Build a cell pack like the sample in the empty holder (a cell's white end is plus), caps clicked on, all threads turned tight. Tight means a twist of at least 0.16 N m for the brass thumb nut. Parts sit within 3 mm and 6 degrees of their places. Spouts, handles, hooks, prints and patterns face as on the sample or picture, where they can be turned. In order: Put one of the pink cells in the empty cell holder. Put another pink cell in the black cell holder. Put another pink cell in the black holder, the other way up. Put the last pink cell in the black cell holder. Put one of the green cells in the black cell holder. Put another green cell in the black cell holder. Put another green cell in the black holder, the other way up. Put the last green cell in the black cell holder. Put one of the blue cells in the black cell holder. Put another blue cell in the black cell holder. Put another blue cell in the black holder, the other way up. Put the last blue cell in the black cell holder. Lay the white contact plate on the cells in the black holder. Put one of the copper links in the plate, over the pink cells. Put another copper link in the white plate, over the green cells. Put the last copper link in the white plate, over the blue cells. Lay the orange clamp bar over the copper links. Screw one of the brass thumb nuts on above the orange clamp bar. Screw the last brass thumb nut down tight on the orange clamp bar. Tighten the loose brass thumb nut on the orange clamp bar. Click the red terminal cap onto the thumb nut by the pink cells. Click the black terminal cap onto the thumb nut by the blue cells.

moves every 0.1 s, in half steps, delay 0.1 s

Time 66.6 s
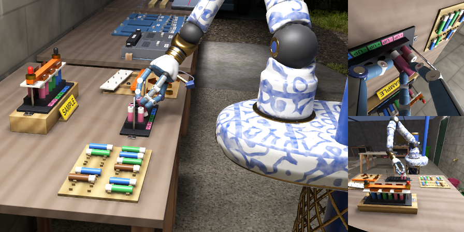C523 R483617559445568452456427448027t500464646i515509652m489501649e559506576

hold
hold
R504500502499500496500
R508500504498500494500
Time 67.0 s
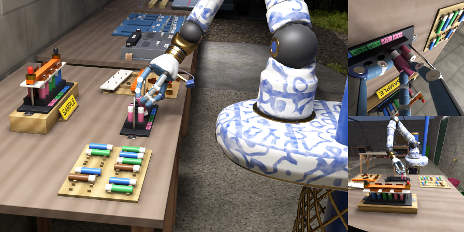C523 R483617560446568451455427448027t500464646i515509652m489501649e558506575

R507502502499500496500
R503504500
R499504498
R493506498
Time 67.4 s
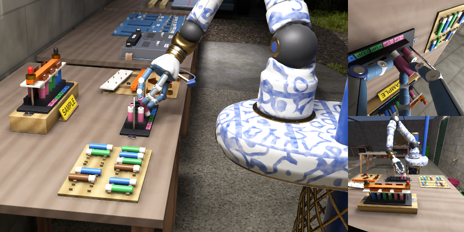C523 R484618560447569451454428448027t500464646i515509652m489501649e558506575

R493506498
R493506498
R497506500
R500506500
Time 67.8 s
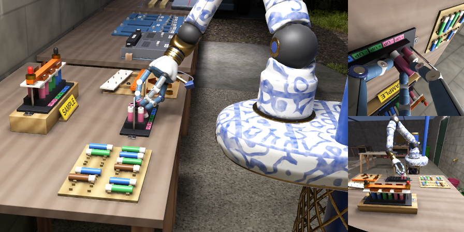C523 R483619559447569451454428449027t500464646i515509652m489501649e557507576

hold
hold
R503496500
R503492500
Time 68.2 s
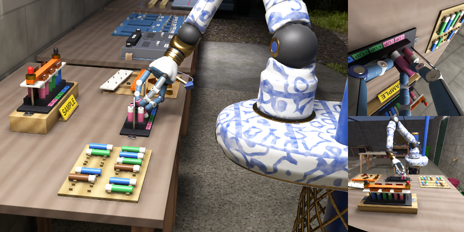C523 R483619559447569451454428449027t500464646i514510652m489501649e557507576

R503488500
R502486499
hold
R500496500
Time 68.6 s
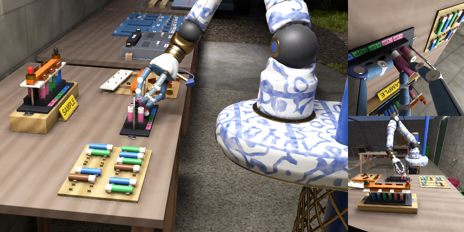C523 R484617559447569451454428448027t500464646i515509652m489501649e557505575

hold
hold
R500504500502500506500
R500506497504500512500
R503506497504500512500
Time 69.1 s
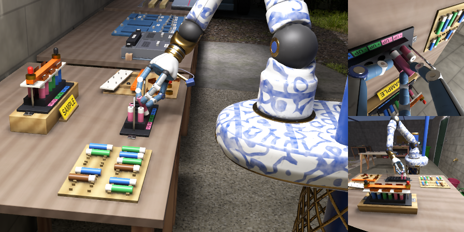C523 R483617559445568452456427448027t500464646i515509652m489501649e559506576

R500506497501500507500
R496506498500500503500
R492506499
R492506499
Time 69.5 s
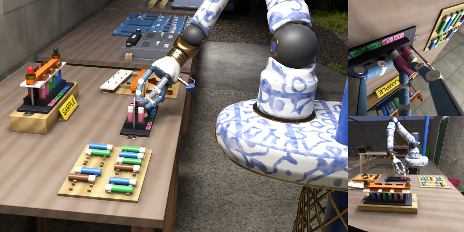C523 R483618559442566453459426447027t500464646i515509652m489501649e561508579

R492506499
R496506498
R500506497
hold
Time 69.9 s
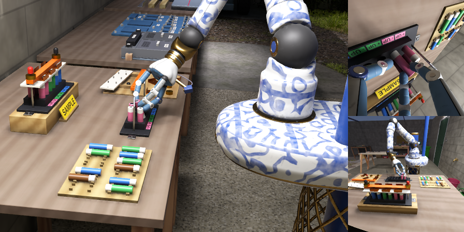C523 R482620559442566453459426447027t500464646i514509652m489501649e560510580

hold
hold
R502502499
hold
